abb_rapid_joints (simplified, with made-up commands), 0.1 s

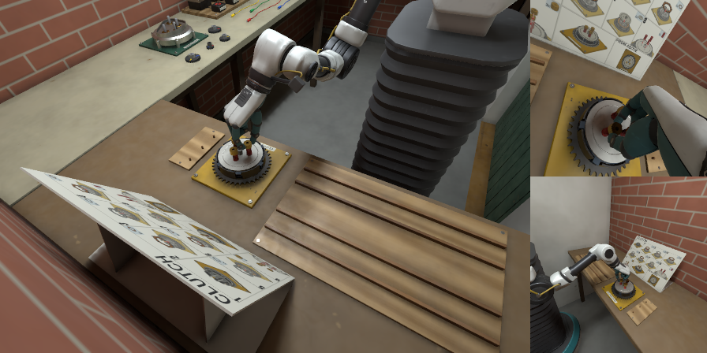R joints 18 15 100 1 -83 23, 518 -347 88, 1 1 -100, 92 -39 0, 5, tips 14 32 124, 16 61 124, 7 44 63, -10 41 57, -22 41 52. Torso joints 424. Base. Camera 917 -18 558, -53 -38 -76, -52 85 -6
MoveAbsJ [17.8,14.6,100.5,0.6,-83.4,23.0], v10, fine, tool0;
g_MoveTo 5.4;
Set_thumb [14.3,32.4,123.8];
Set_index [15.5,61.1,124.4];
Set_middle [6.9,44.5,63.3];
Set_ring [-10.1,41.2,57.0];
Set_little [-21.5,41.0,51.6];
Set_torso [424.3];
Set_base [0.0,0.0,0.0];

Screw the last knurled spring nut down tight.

MoveAbsJ [22.2,6.9,93.6,-19.6,-89.1,42.4], v1000, fine, tool0;
g_MoveTo 0.0;
Set_thumb [19.2,56.9,113.8];
Set_index [18.9,40.4,116.1];
Set_middle [6.0,44.9,62.7];
Set_ring [-10.4,41.3,56.9];
Set_little [-21.3,41.5,51.0];
